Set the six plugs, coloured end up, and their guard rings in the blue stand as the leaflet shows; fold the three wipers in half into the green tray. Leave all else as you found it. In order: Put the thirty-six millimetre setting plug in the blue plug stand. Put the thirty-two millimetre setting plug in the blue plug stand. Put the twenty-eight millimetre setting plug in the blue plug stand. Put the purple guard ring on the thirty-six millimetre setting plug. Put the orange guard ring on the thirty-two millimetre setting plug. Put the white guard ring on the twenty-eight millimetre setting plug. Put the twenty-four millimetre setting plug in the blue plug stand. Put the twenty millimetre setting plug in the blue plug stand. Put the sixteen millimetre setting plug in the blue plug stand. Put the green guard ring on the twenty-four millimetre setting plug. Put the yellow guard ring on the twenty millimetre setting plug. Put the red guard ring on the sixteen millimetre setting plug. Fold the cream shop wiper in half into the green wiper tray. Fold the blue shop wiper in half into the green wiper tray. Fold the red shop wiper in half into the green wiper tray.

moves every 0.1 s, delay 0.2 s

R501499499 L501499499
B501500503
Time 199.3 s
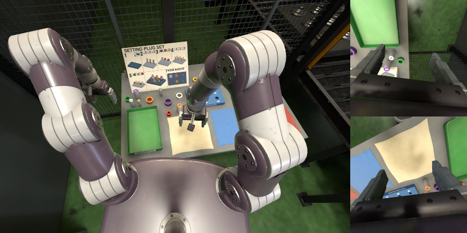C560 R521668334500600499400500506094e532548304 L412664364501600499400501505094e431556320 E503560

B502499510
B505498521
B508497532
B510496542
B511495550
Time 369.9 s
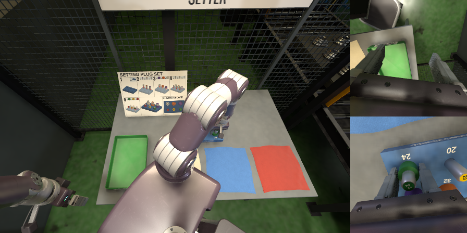C557 R562718358500600500400500497049e546594340 L405664265500600500405500530094e424544241 E443557

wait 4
R500489499
R500477499
R499466500
R498460500
R495463505
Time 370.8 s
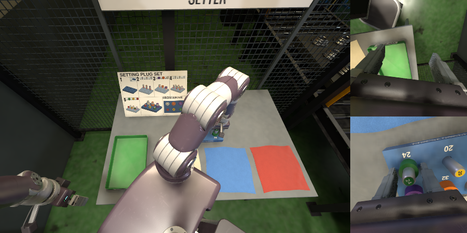C557 R562712358500600500400500497049e544587338 L405664265500600500405500530094e424544241 E443557

R492471513
R486483525
R481493534
R479498537
R478500538
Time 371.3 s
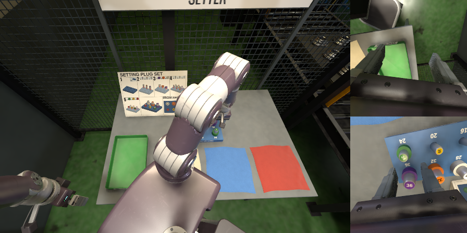C557 R558697366500600500400500497049e537578342 L405664266500600500405500530094e424544241 E443557

R477499538
R477499538
R478499538501501500500
R478500538
R478501538
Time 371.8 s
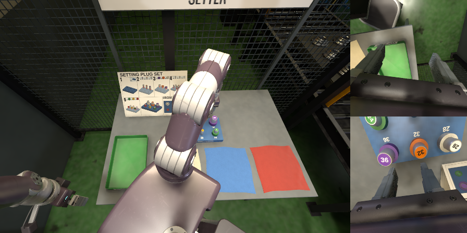C557 R546697387501600499400501498049e527583351 L405664265500600500405500530094e424544241 E443557

R479503536
R484513527
R489523516
R495525507
R498520502
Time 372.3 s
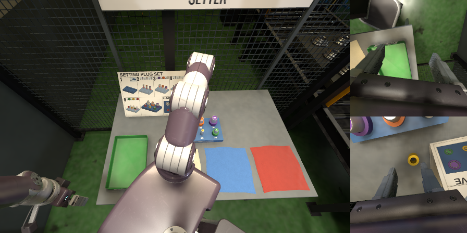C557 R537701404501600499400501498049e521594359 L405664265500600500405500530094e424544241 E443557

R500511499
hold
hold
R500499499
R500500499
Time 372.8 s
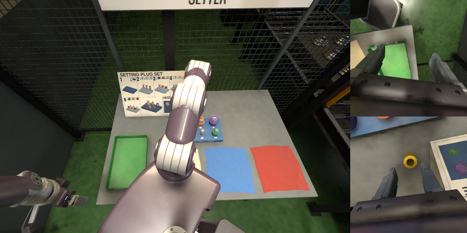C557 R536708406501600500400501498049e521599361 L405664265500600500405500530094e424544241 E443557

R499505499
R499511500
R498518500
R498523500
R499525500
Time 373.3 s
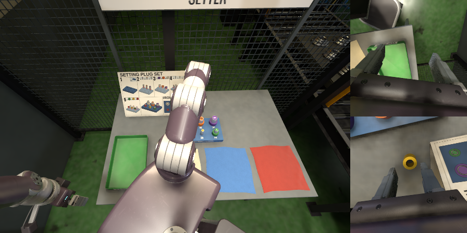C557 R535712406501600500400501498049e521604361 L405664265500600500405500530094e424544241 E443557

R499524500501500501500
R499519499
R500512499
R501505499
hold
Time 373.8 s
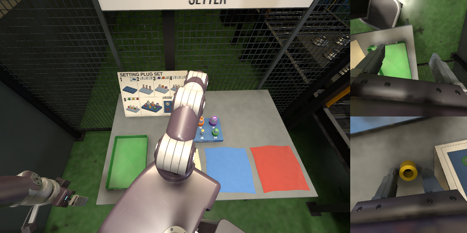C557 R534725406499600500400499498049e521615362 L405664265500600500405500530094e424544241 E443557

hold
R500498499500500500460
R500499499500500500460
R500499499500500500460
R500499499500500500490
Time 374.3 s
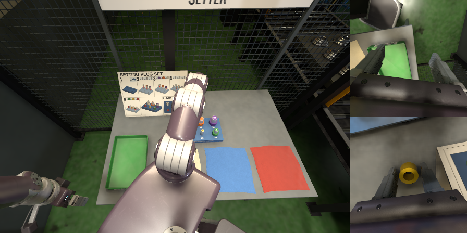C557 R535726407500600500400500498035e521615362 L405664265500600500405500530094e424544241 E443557

R500499499500500500490
R500499499500500500490
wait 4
R500489499
R500477499
R500465498
R500458497
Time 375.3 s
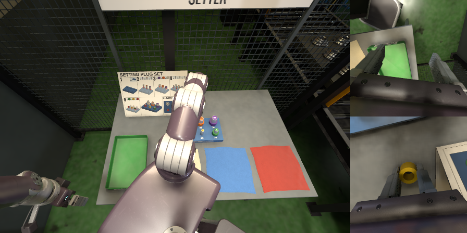C557 R535723407500600500400500498035e521611362 L405664265500600500405500530094e424544241 E443557

R500456497
R500456497
R501461492
R502467487
R503476478
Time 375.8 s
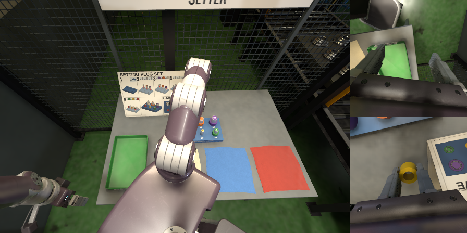C557 R535701406500600501400500498035e521591359 L405664265500600500405500530094e424544241 E443557

R504483470
R506490463
R507496458
R507499455
R507499454500500499500
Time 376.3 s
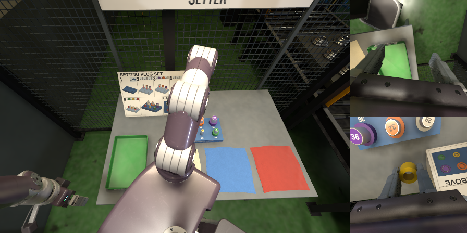C557 R537692392500600501400500498035e523578350 L405664265500600500405500530094e424544241 E443557

R507499454
R507499455
R507499455
R506500457
R504504469
